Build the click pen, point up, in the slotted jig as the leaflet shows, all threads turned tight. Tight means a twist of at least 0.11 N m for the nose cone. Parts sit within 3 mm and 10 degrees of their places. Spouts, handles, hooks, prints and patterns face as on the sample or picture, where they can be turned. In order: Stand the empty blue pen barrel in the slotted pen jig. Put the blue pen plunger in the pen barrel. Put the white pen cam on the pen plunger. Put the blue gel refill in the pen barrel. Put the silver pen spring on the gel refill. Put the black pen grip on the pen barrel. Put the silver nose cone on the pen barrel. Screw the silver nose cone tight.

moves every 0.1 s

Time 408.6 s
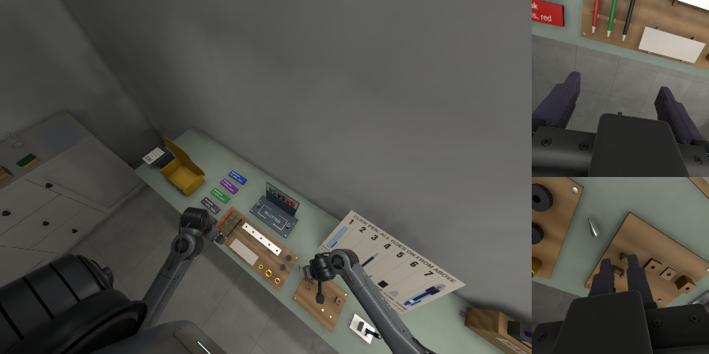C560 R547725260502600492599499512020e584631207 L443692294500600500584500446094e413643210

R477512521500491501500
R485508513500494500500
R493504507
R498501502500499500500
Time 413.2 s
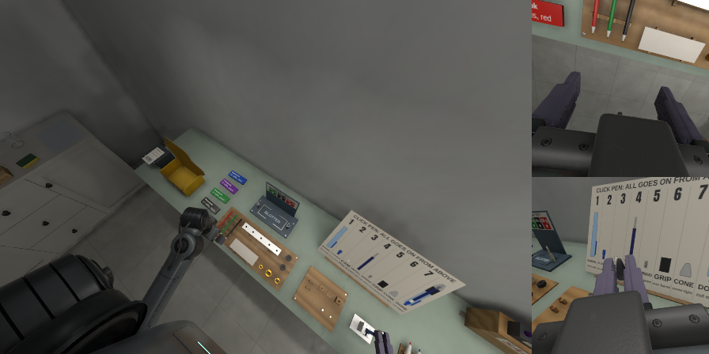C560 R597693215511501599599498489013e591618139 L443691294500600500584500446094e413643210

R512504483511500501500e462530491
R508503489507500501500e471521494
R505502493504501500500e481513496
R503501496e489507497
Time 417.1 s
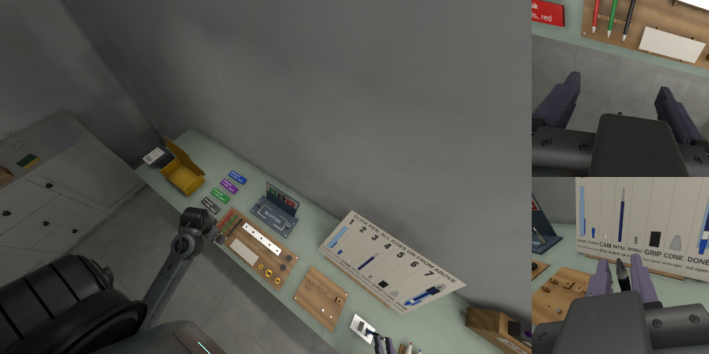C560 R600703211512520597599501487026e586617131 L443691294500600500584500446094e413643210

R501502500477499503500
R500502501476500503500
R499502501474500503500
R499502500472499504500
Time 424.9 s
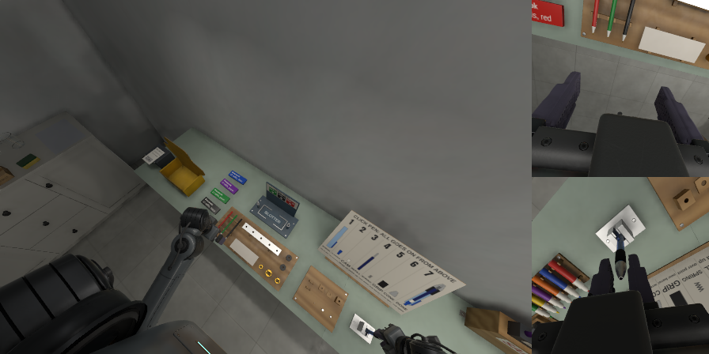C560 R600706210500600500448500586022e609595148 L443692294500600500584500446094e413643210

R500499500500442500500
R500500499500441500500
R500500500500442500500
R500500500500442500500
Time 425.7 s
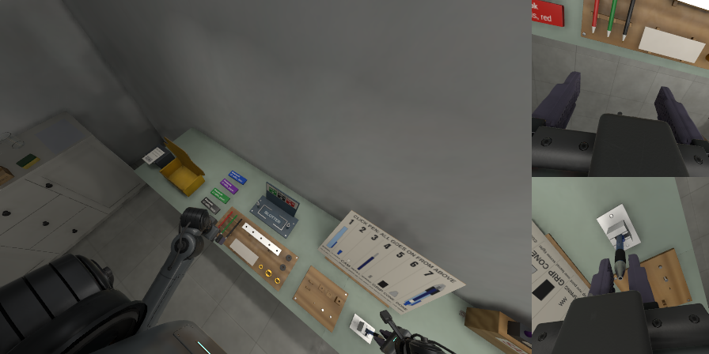C560 R600706210500600500426500433022e610594149 L443692294500600500584500446094e413643210

R500500500500446500488
R500500500500466500500
R500500500500488500500
hold
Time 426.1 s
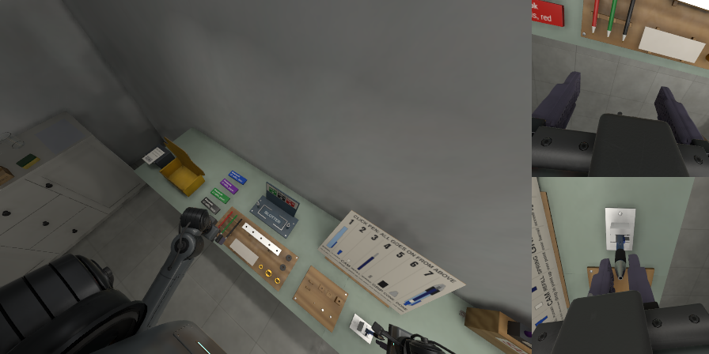C560 R600706210500600500459500409015e611593150 L443692294500600500584500446094e413643210

hold
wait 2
R500500500500500500496
hold
hold
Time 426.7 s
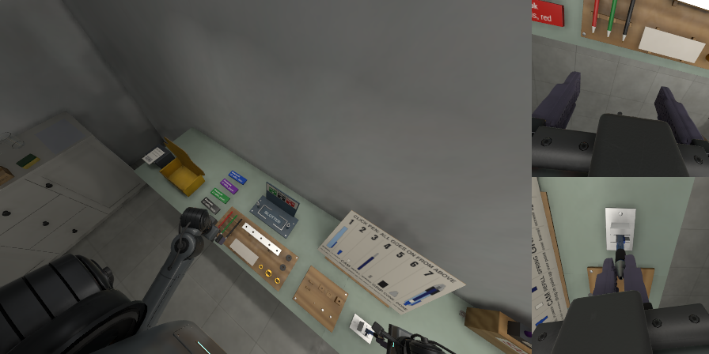C560 R600706210500600500459500409013e611593150 L443692294500600500584500446094e413643210

R500500500500524500500
R500500500500549500500
R500500500500557500500
R500500500500558500500e500500499
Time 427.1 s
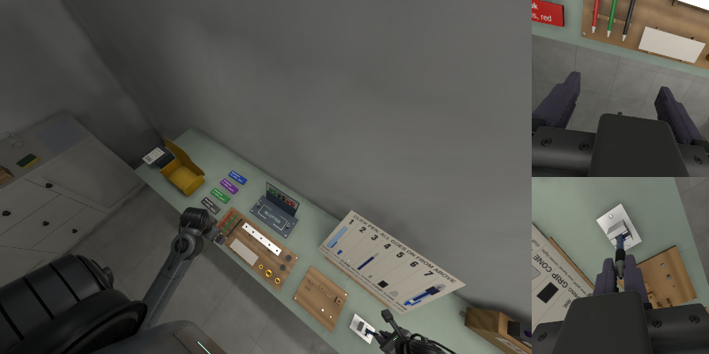C560 R600706210500600500410500456013e610594149 L443692294500600500584500446094e413643210

R500500500500558500500
R500500500500558500500
R500500500500558500500
R500500500500559500500
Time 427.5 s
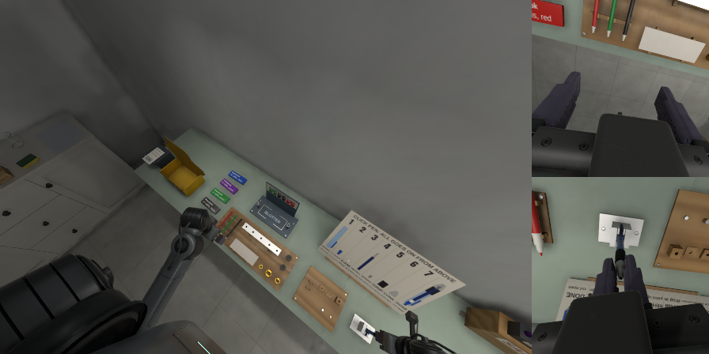C560 R600706210500600500409500541013e610595149 L443692294500600500584500446094e413643210

R500500500500558500500
R500500500500558500500
R500500500500558500500
R500500500500558500500
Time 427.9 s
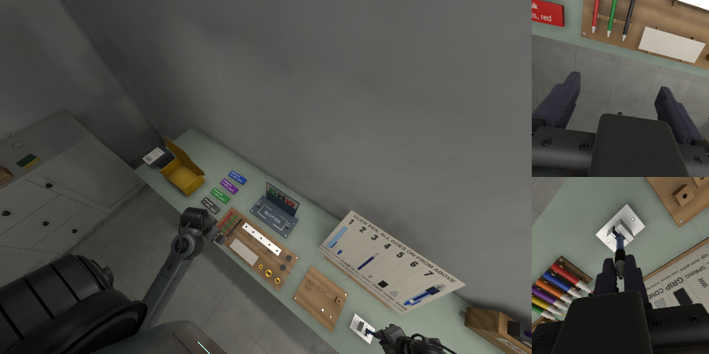C560 R600706210500600500474500596013e609596148 L443692294500600500584500446094e413643210

R500500500500558500500
R500500500500558500500e500500500
R500500500500558500500
R500500500500558500500
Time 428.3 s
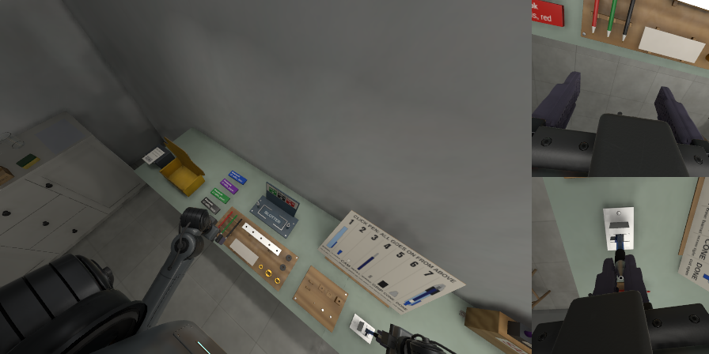C560 R600706210500600500557500582013e609596147 L443692294500600500584500446094e413643210

R499500500500559500500
R500500500500559500500
R500500500500558500500
R500500500500558500500
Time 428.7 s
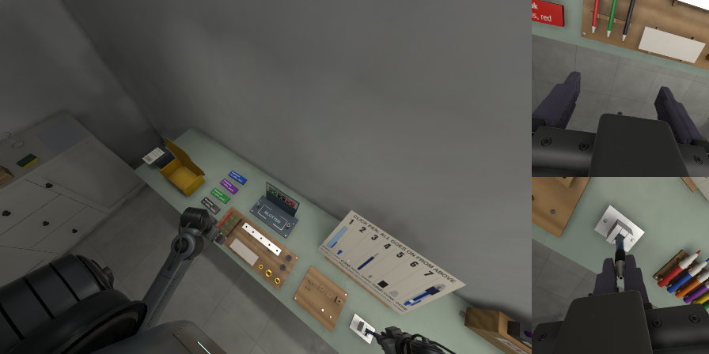C560 R600706210500600500600500508013e608598146 L443692294500600500584500446094e413643210

R500500500500558500500
R500501500500558501500
R500501500500558500500
R500500500500558500500
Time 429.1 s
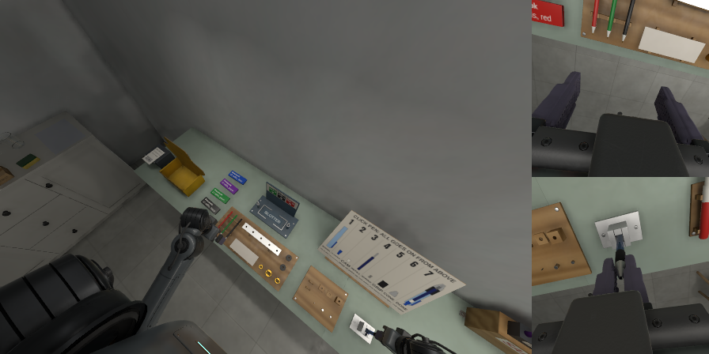C560 R600706210500600500570500428013e607600146 L443692294500600500584500446094e413643210

R500500500500558500500e499501499
R500500500500555500510
R500500500500534500508
R500500500500512500500
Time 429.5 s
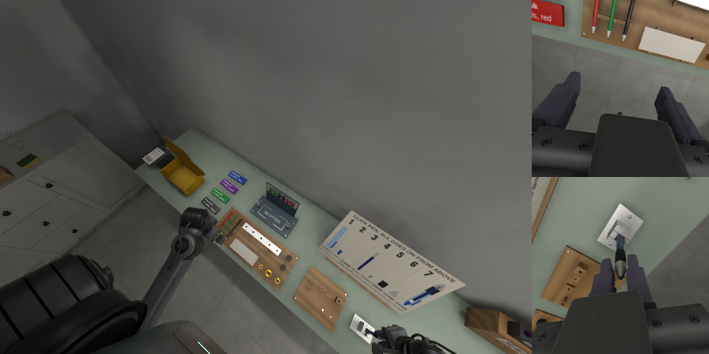C560 R600706210500600500514500401024e606601145 L443692294500600500584500446094e413643210

R500500500
hold
hold
hold
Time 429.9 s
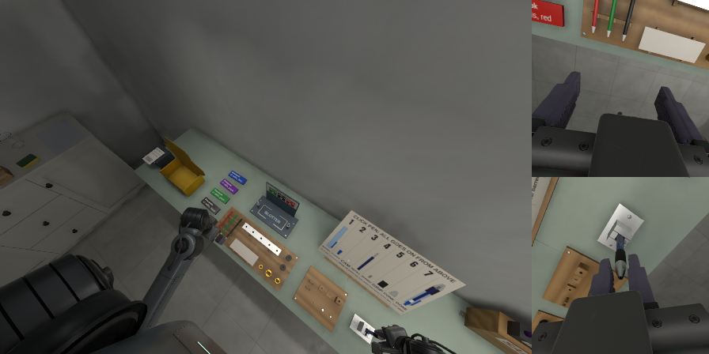C560 R600706210500600500513500401021e606601145 L443692294500600500584500446094e413643210

hold
hold
R500500500500476500500
R500500500500451500500
R500500500500442500500
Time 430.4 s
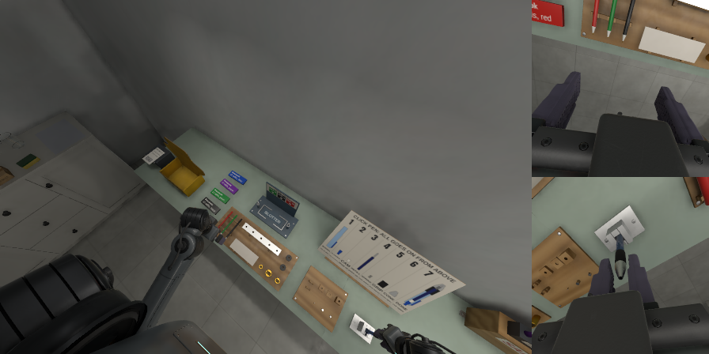C560 R600706210500600500557500418021e606600145 L443692294500600500584500446094e413643210

R500500500500442500500
R500500500500442500500
R500500500500442500500
R500500500500442500500
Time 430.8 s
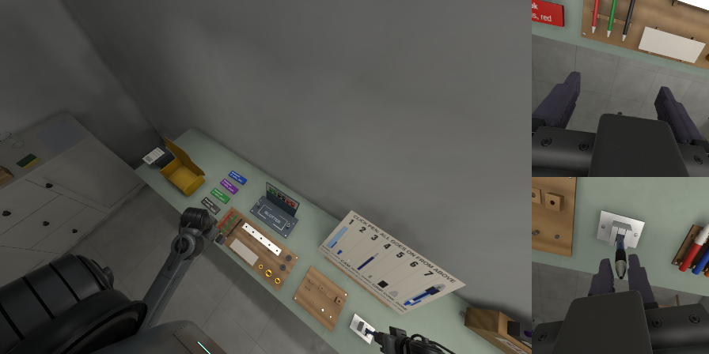C560 R600706210500600500600500491021e607599146 L443692294500600500584500446094e413643210

R500499500500442500500
R500500500500442500500
R500500500500442500500
R500500500500442500500
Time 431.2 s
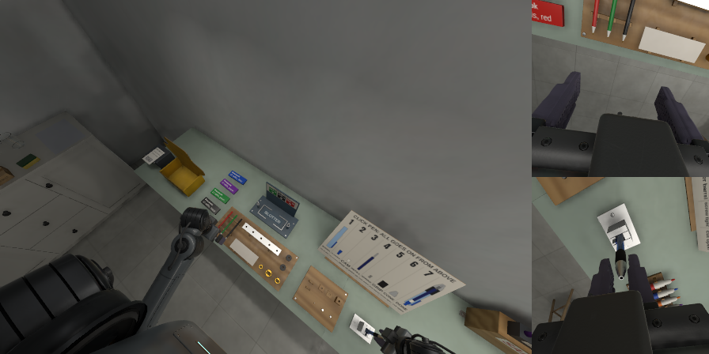C560 R600706210500600500570500571021e608597147 L443692294500600500584500446094e413643210

R500500500500442500500
R500500500500442500500
R500500500500442500500
R500500500500441500500
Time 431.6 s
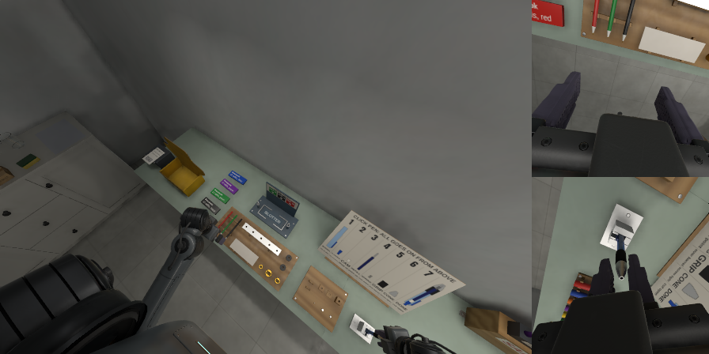C560 R600706210500600500490500599021e609596148 L443692294500600500584500446094e413643210

R500500500500442500500
R500500500500442500500
R500500501500442500500e503496502
R500500500500442500500
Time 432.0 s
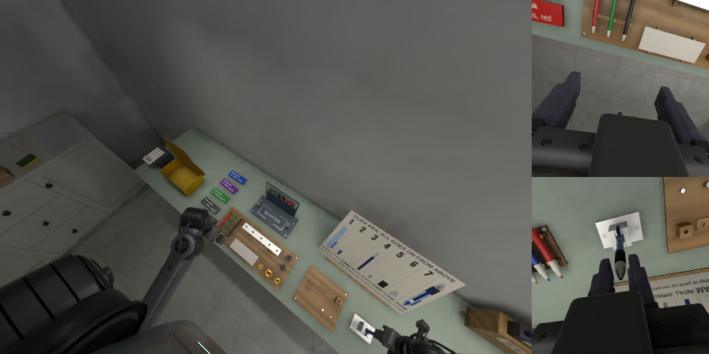C560 R600706210500600500417500555021e610595149 L443692294500600500584500446094e413643210

R500500500500442500500
R500500499500442500500
R500500500500442500500
R500500500500442500500
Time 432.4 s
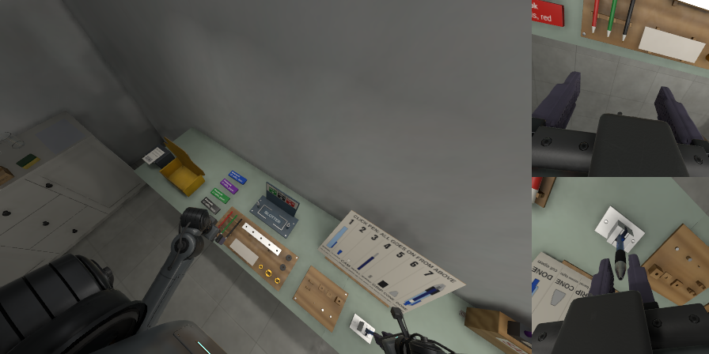C560 R600706210500600500404500471021e610594149 L443692294500600500584500446094e413643210

R500500500500442500500
R500500500500442500500
R501499501500445500488
R500500500500466501500
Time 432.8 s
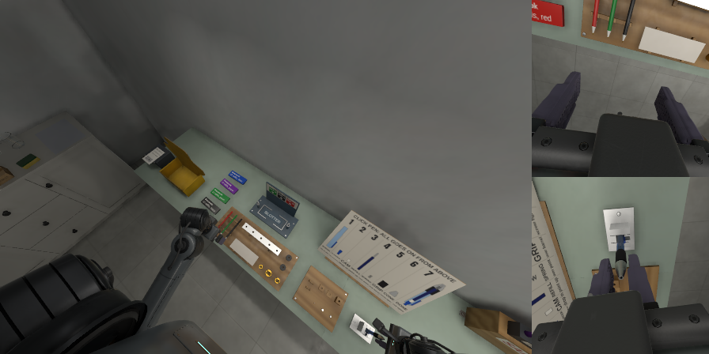C560 R600706210500600500455500411021e611593150 L443692294500600500584500446094e413643210

R500500500500488501500
hold
R500500500
hold
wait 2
